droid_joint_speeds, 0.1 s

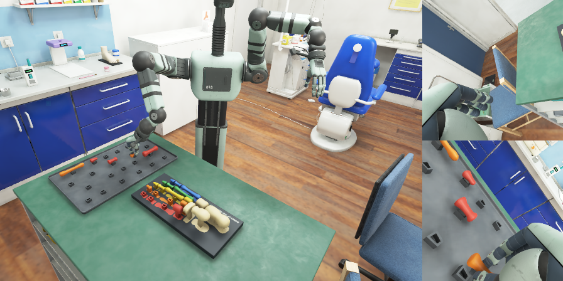R joints 117 23 17 99 65 -24 93, 397 -390 69, 0 1 -100, -61 -79 -1, 1, tips 13 30 104, 13 48 106, 6 38 53, -8 36 47. L joints 158 -16 -69 106 -70 -25 1, 436 352 429, 0 0 -100, -100 0 0, 81, tips 13 10 103, 18 -89 104, 3 -89 105, -11 -90 102. Torso joints 829. Base. Camera 1403 -106 796, -84 6 -54, 4 100 5

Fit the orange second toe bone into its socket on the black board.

[0.18, -0.23, 0.02, 0.12, -0.06, 0.24, -0.34, 1.00, 0.000, 0.000, 0.000, 0.000, 0.000, 0.000, 0.000, 0.000, 0.000, 0.000, 0.000, 0.000, 0.00, -0.01, 0.00, 0.00, 0.00, 0.00, 0.01, 0.00, 0.000, 0.000, 0.000, 0.000, 0.000, 0.000, 0.000, 0.000, 0.000, 0.000, 0.000, 0.000, 0.000, 0.000, 0.000, 0.00]
